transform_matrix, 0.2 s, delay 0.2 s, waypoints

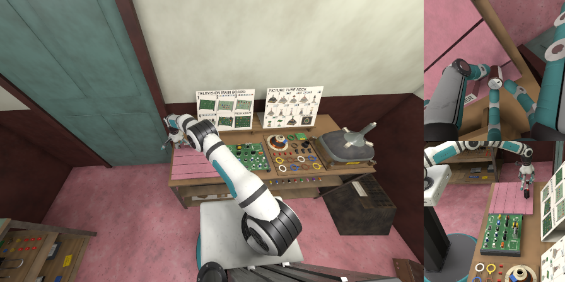R 655 382 52, 0 0 -100, 100 0 0, 34, tips 0 -25 146, 113 -37 129, 15 20 146, -15 20 147, -113 -37 129. Base. Camera 18 184 909, 61 -5 -79, -8 -100 0
matrix: 0.004 1.000 0.003 0.655 1.000 -0.004 0.000 0.382 0.000 0.003 -1.000 0.052; gripper: 0.034; thumb: 0.000 -0.025 0.146; index: 0.113 -0.037 0.129; middle: 0.015 0.020 0.146; ring: -0.015 0.020 0.147; little: -0.113 -0.037 0.129
base: 0.000 0.000 0.000

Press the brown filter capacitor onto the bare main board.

matrix: 0.004 1.000 0.005 0.655 1.000 -0.004 0.001 0.382 0.001 0.005 -1.000 0.046; gripper: 0.020; thumb: 0.000 -0.017 0.146; index: 0.114 -0.036 0.128; middle: 0.010 0.014 0.147; ring: -0.010 0.014 0.147; little: -0.112 -0.036 0.130
